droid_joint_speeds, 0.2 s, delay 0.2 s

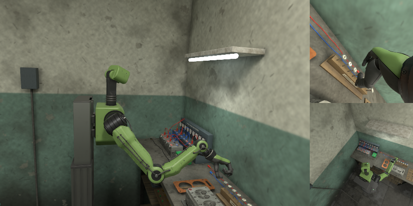R joints 36 20 91 -80 -14, 653 -364 949, 13 -44 -89, 99 3 13, 14, tips 18 26 106, 17 68 108, 7 43 74, -10 40 67. Torso joints 666. Base. Camera 13 -1248 1513, 24 96 -16, 97 -24 5

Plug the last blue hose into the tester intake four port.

[0.00, 0.00, -0.01, 0.01, 0.00, 0.85, 0.000, 0.000, 0.000, 0.000, 0.000, 0.000, 0.000, 0.000, 0.000, 0.000, 0.000, 0.000, 0.000, 0.000, 0.000, 0.36]
